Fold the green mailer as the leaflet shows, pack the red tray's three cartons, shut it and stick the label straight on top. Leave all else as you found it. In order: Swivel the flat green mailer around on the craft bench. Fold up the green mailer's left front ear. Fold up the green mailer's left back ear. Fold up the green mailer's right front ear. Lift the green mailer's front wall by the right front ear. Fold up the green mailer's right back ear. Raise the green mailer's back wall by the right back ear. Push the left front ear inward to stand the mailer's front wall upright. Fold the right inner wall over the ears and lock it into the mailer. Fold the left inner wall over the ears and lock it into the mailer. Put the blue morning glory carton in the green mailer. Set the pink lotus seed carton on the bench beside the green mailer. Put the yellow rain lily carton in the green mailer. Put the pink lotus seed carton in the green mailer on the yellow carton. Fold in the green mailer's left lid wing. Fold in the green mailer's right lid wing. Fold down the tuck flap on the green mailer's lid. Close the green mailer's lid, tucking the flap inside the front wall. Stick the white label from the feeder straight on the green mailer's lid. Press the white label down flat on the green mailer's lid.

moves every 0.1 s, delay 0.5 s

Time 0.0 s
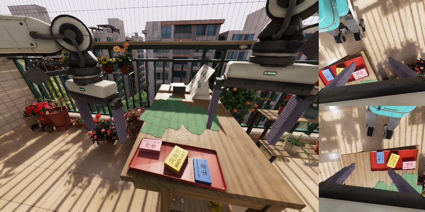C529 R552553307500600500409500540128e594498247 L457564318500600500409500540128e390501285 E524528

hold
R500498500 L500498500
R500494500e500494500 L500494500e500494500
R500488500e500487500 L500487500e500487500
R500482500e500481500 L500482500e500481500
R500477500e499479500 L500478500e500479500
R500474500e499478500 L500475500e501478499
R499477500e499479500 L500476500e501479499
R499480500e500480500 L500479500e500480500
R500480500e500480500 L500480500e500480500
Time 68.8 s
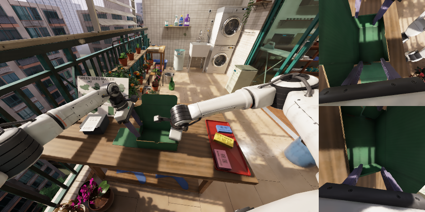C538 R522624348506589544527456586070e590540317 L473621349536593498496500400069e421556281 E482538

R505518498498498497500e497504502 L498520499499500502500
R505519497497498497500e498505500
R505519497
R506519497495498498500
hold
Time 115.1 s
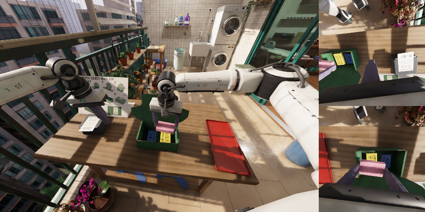C538 R507611345502599513402500519089e579535320 L439596340515598513401514506000e393536265 E482538

R501506500
hold
hold
hold
hold
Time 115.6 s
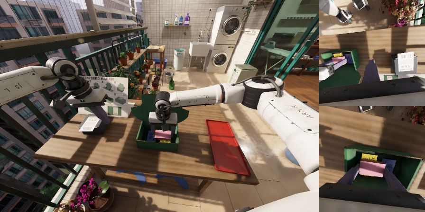C538 R505631347501599514400500508089e574544321 L439596340515598513401514506000e393536265 E482538

L502501502
L510505515503500503500
R500497500 L519510530505500505500
R500486499 L524512537506501506500
R500473498 L523512537506501507500
R499461495501500500500 L523511536507500507500
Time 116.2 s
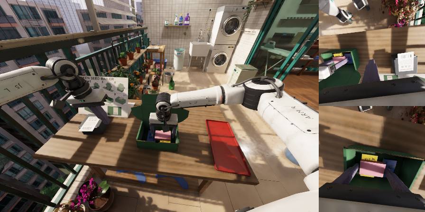C538 R505632347501599513400500508102e575545321 L439596340515598513401514506000e393536265 E482538

R502456493503500499497 L522511534507500506500
R515464491512500498500 L514507522
R528477489522500498500
R536492488527500497500 L499499501501500501500
R536504490528500497497
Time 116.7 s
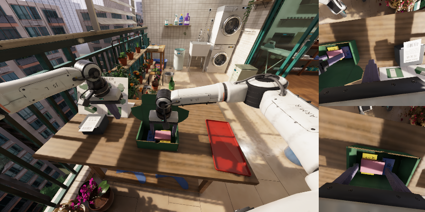C538 R505626347501599514400500508102e576542321 L448601354507598520400505508000e407537275 E482538

R529519496524500498500
R520528500517500499497
R510524501509500499500
R503516500503500499497
R500520500e493507504
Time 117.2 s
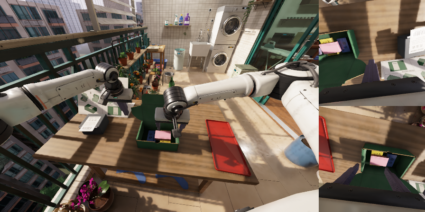C538 R515610342504591542400500508099e586533317 L454604363501597526400499508000e418538280 E482538

R499526501499500500497
R500520500
R501508499500500500497
hold
R503507498498500498497
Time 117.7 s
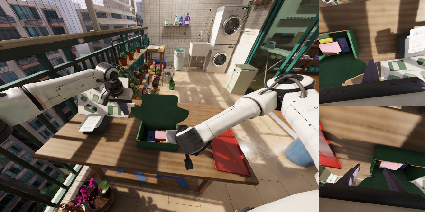C538 R525621341505576564400500508090e588542317 L454604363501597526400499508000e418538280 E482538

hold
R504506498497500497497
hold
R504507498498500497497
hold
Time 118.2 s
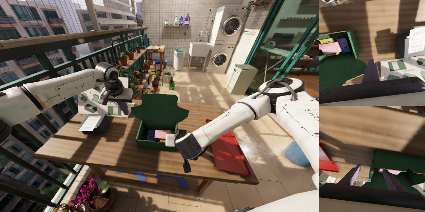C538 R524627341504575566400498508083e587544318 L454603364501597526400499508000e418538280 E482538

R504507498498500497497
hold
R504506499497500497497
hold
R504507499498501497497
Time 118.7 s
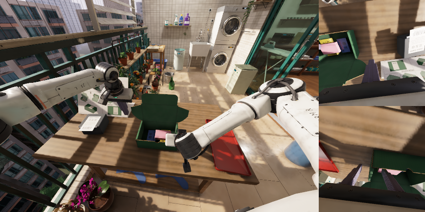C538 R524626341503575566400498508076e587544318 L454603364501597526400499508000e418538280 E482538

hold
R505507499498500497497
hold
R505507498498501497497
hold
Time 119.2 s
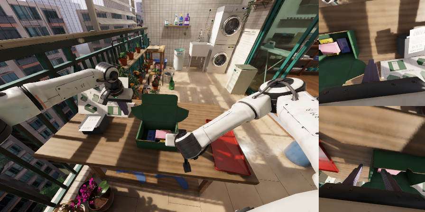C538 R524626341503576565400498507071e587544318 L454603364501597526400499508000e418538280 E482538

R505507499497500497497
hold
R506507498498501497497
hold
R505508499498500497497
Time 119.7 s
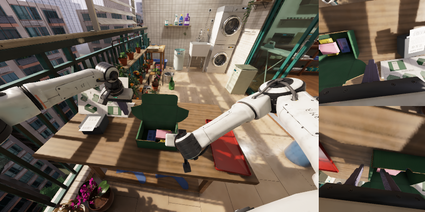C538 R523626341503575566400497508063e587544318 L454603364501597526400499508000e418538280 E482538

hold
R505507499498500497497
hold
R504508499497501496497
hold
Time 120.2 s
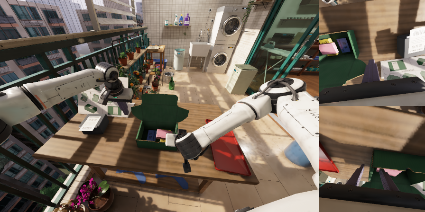C538 R524626341503575566400497508058e587544318 L454603364501597526400499508000e418538280 E482538

R504508499498500497497
hold
R504508499498500497497
hold
R503508499497501497497
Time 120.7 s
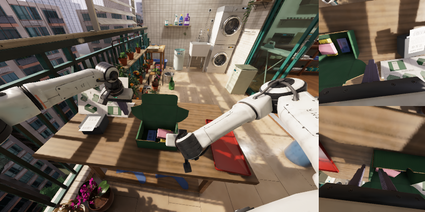C538 R524626341503575566400497508050e587544318 L454603364501597526400499508000e418538280 E482538

hold
R504508499498500497497
hold
R503508499497500498497
hold
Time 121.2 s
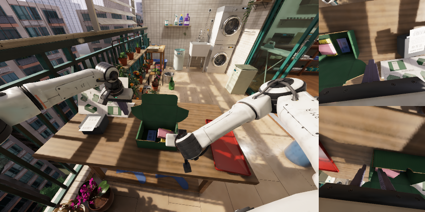C538 R524626341503575566400497507045e587544318 L454603364501597526400499508000e418538280 E482538

R502508499498500498497
hold
R501507499498500498497
hold
R500506499498500498497 L500501501
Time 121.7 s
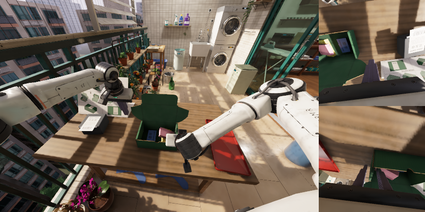C538 R524626341504575566400498508036e587544318 L454603364501597526400499508000e418538280 E482538

hold
R500506500498500499497
hold
R501505500498500499497
hold
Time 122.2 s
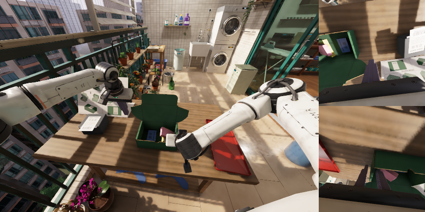C538 R525626341504575565400499508029e587544318 L454603364501597526400499508000e418538280 E482538

R501506500499500499497
R501510500
R500511500499500500497
R500508500
R500503500500499500497
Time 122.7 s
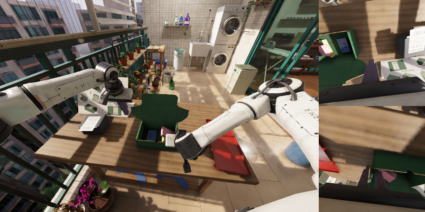C538 R524627341505576565400499508019e586544318 L454603364501597526400499508000e418538280 E482538

hold
R501501500500500499497
hold
hold
R501501500500500500509
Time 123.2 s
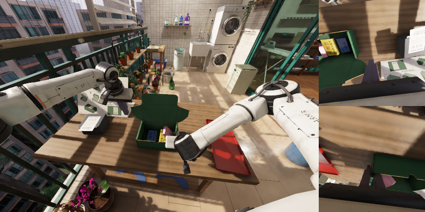C538 R525631341505577564400500508013e586546318 L454603363501597526400499508000e418538280 E482538

hold
hold
hold
hold
hold
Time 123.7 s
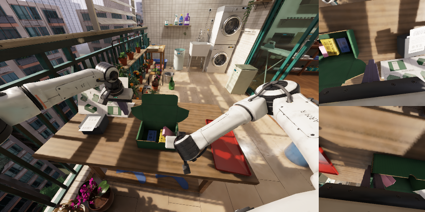C538 R524631341505577564400500508009e586546318 L454603363501597526400499508000e418538280 E482538

hold
R500500505
R501500511
R501500514
R500499513500500500540
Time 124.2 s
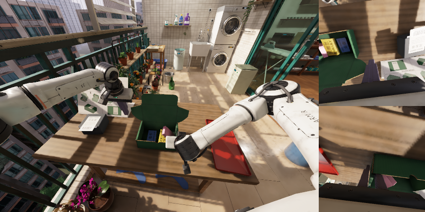C538 R525631341505577564400500508018e586546318 L454603363501597526400499508000e418538280 E482538

R500499508500500500540
R500500503500500500540
R500500500500500500540
R500500500500500500540
R500500500500500500526
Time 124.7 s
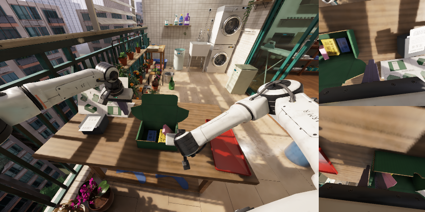C538 R525631345505577564400500508018e587546317 L454603363501597526400499508000e418538280 E482538

hold
hold
hold
hold
R500501500500500500460
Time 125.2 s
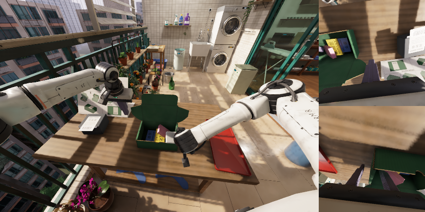C538 R525631346505577564400500508058e587545317 L454603363501597526400499508000e418538280 E482538

R500501500500500500460
R500501500500500500460
hold
R500500500500500500460
R500500500500500500478
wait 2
R500499499
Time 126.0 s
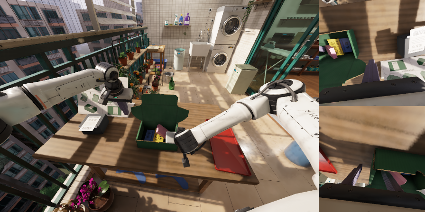C538 R525631346505577564400500508068e587545317 L454603363501597526400499508000e418538280 E482538

R500497495
R499495491
R499494488
R499494489
R499496493
hold
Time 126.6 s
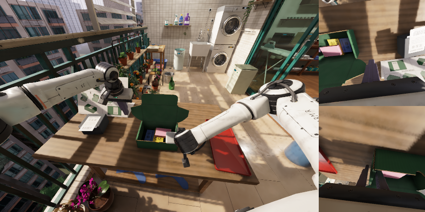C538 R525631346505577564400500508024e587545317 L454603363501597526400499508000e418538280 E482538

hold
hold
R500500500500500500476
hold
hold
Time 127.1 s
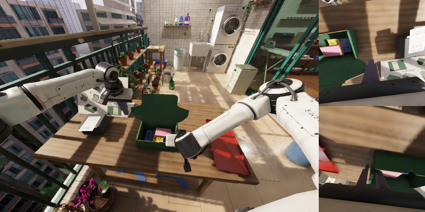C538 R525628341505577564400500508024e587545317 L454603363501597526400499508000e418538280 E482538

hold
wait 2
R500504500
R499509500
R499512499 L501500509500500499500
L503501525
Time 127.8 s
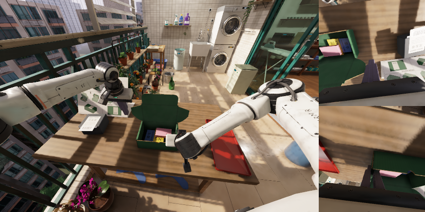C538 R525628341505577564400500508009e587545317 L454603363501597526400499508000e418538280 E482538

L512502530499500495500
L525501522499500488500
L523501507500500487500
L508501491500500491500
L497500479500500495500
L499503472
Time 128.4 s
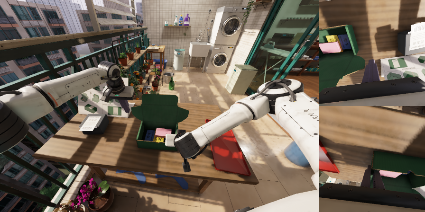C538 R524628342505576564400500508009e586545318 L455603370502597525400500508000e424539282 E482538

L506507468
L519509470501500499500
L531510475504499499500
L537509483505499499500
L536507493504500499500
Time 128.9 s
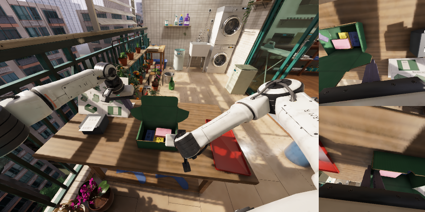C538 R524628342505576564400500508009e587545318 L461603367518595525402517508000e422541282 E482538

L534505505
L533503512
L526502519
L518501522
L510501517
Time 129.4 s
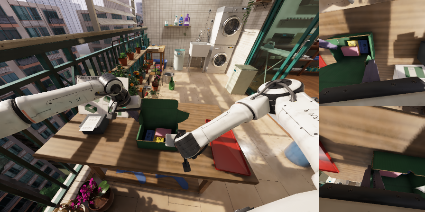C538 R524628342505576564400500508009e587545318 L474607354518593532402517507000e410542277 E482538

L504500507
L492500491503500501500
L479500476505499503500
L465501472506499506500
L457501476508499507517
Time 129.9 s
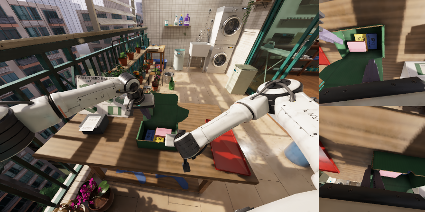C538 R524628342506576564400500509009e586545318 L486608361518593532402517508000e424543282 E482538

L468505481511499507500
L488510483514499505534
R500512499 L501512484515499504500
L503512485515499503500
L502521494510500502500
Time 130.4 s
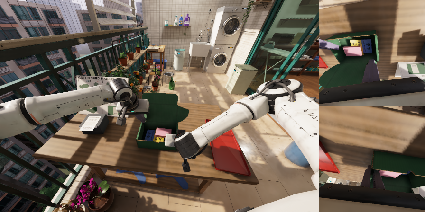C538 R524628342506576564400500509009e586545318 L476607352513591540401510508000e413541279 E482538

L501533507504500501490
R500508499 L501538510
R500503499 L501536505
R500502499 L500523501
L500509500
